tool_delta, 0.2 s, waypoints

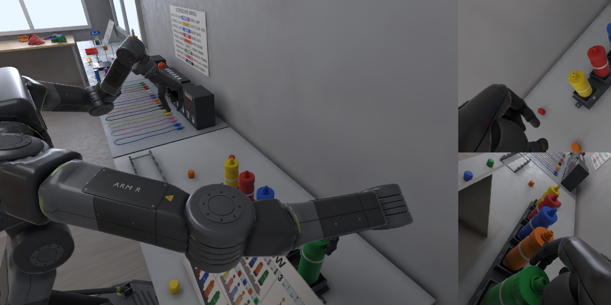R 208 534 416, 0 100 0, -46 0 89, 61, tips 15 9 124, 23 85 126, 6 84 125, -10 41 66, -21 39 60. L -203 381 858, 0 100 0, -97 0 -23, 8, tips 15 -30 125, 15 -63 126, 6 -43 75, -10 -40 66, -22 -39 59. Base. Camera 732, -1 56 83, 100 1 0

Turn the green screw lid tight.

R500500501501500502492t500505500i500496500m500495500r500500500l500500500 L500500500500500500500t500500500i501500500m500500499r500500500l500500500 B500500500
